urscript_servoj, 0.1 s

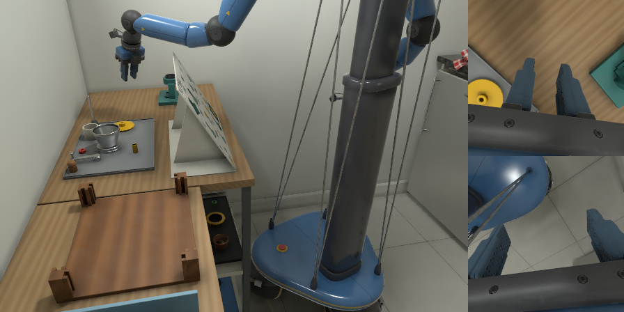R joints -1 -36 86 0 -45 131, 143 -215 739, 10 0 -99, 76 -64 8, 94. L joints 44 26 75 10 -81 154, 524 595 1010, 36 11 -93, 30 -95 1, 29. Torso joints 845. Base. Camera -874 897 1420, 77 -41 -49, -48 -88 -2
servoj([-0.0214, -0.6212, 1.5004, -0.0059, -0.7777, 2.2905]) # right
rq_move(0) # right
servoj([0.7728, 0.4458, 1.3011, 0.1753, -1.4063, 2.6805]) # left
rq_move(177) # left
set_torso([0.845])
set_base([0.000, 0.000, 0.0000])

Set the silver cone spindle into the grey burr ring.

servoj([0.8594, 0.4846, 1.2516, 0.1789, -1.3776, 2.6663]) # left
set_base([0.000, 0.000, -0.0001])
